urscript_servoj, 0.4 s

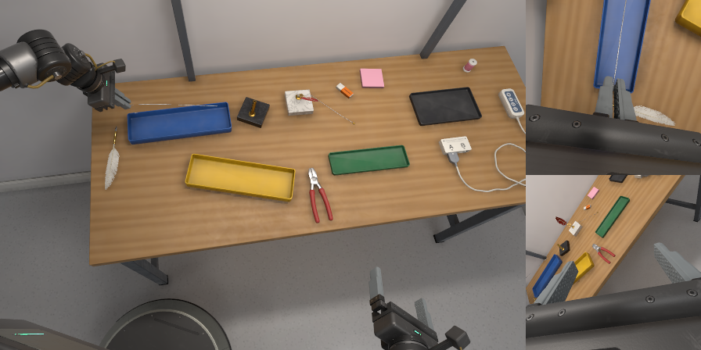R joints 79 114 -66 137 -44 -9 -42, 402 -522 315, 83 5 -56, -19 -92 -36, 110. L joints 100 27 -115 64 -53 22 -113, 708 247 151, 22 -29 -93, -91 -40 -9, 5. Torso joints 725. Base. Camera 244 -256 1060, 38 7 -92, 30 -95 5
servoj([1.3759, 1.9838, -1.1512, 2.3981, -0.7731, -0.1606, -0.7314]) # right
rq_move(0) # right
servoj([1.7507, 0.4685, -2.0090, 1.1096, -0.9297, 0.3803, -1.9735]) # left
rq_move(244) # left
set_torso([0.725])
set_base([0.000, 0.000, 0.0000])

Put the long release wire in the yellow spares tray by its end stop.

servoj([1.3753, 1.9823, -1.1507, 2.3970, -0.7740, -0.1608, -0.7312]) # right
servoj([1.8303, 0.4176, -1.9394, 1.2947, -0.9835, 0.2964, -1.8673]) # left
rq_move(254) # left
set_base([0.000, 0.000, -0.0002])
